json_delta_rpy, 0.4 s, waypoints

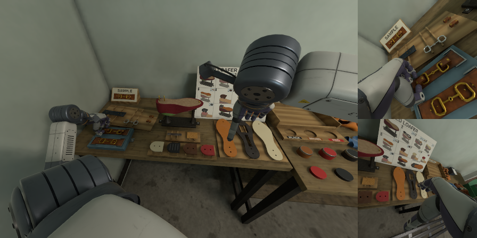R 443 83 263, 0 0 -100, 100 0 0, 96, tips 15 -12 123, 21 106 124, 4 106 125, -13 107 122, -28 104 102. L 253 654 27, 0 0 -100, -88 -48 0, 9, tips 17 -29 107, 17 -64 108, 7 -43 74, -10 -40 66, -22 -39 58. Base. Head 38 42. Camera 116 52 532, 59 46 -66, 61 -79 0

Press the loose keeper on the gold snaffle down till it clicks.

{"left": {"position": {"x": 0.8, "y": -0.8, "z": 11.8}, "rotation": {"roll": 0.1, "pitch": -0.1, "yaw": 1.0}, "grip": 0.02, "thumb": {"thumb_x": 0.0, "thumb_y": -5.0, "thumb_z": 0.0}, "index": {"index_x": 1.0, "index_y": 5.0, "index_z": 0.0}, "middle": {"middle_x": 0.0, "middle_y": -0.5, "middle_z": -0.4}, "ring": {"ring_x": 0.0, "ring_y": 0.0, "ring_z": 0.2}, "little": {"little_x": 0.0, "little_y": 0.0, "little_z": 1.3}}, "base": {"forward": 0.1, "left": 0.0, "turn_left": 0.0}}
